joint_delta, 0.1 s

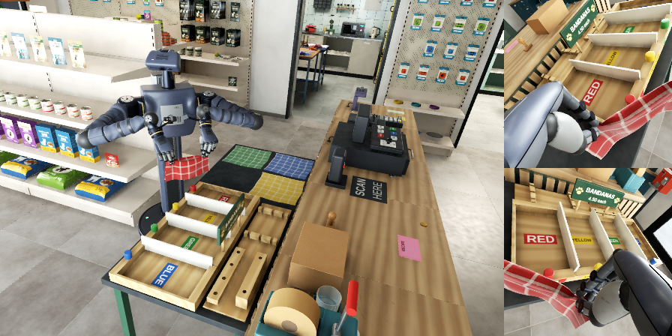R joints 76 42 -65 123 59 -84 69, 496 -82 188, -3 19 -98, 99 17 0, 0, tips 15 29 123, 23 43 123, 5 43 123, -10 43 56, -22 42 51. L joints 79 38 -69 131 54 -101 95, 460 85 186, 3 -18 -98, -99 -16 0, 0, tips 15 -33 124, 22 -47 125, 8 -47 124, -10 -43 56, -22 -41 51. Torso joints 632. Base. Camera 1874 -301 929, -79 37 -49, 39 92 5

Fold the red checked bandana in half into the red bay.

R500500500502500499501500t500503499i500499500m500499500r500500500l501499501 L500500500501500500500501t502480493i498511496m498508495r500500500l500500500 B500500501
